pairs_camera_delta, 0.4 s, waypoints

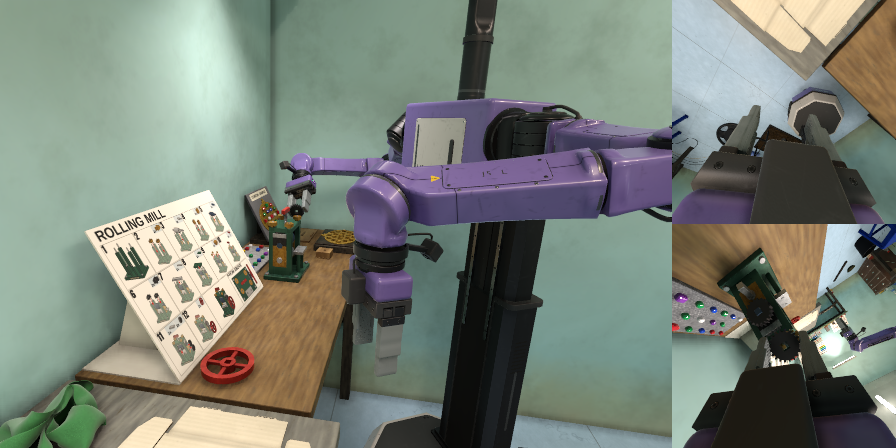R -121 -47 1233, -3 77 -64, 90 -26 -35, 42. L 51 171 527, -4 97 25, -32 -25 91, 65. Base. Camera 452, 4 -97 -25

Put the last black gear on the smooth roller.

R: position x=-6 y=+88 z=+73 rotation rx=-13.7 ry=-2.6 rz=+2.4 grip=-12 | L: position x=+0 y=+0 z=-1 rotation rx=-0.2 ry=-0.2 rz=+0.7 | base forward=+0 left=+0 turn_left=+0.0
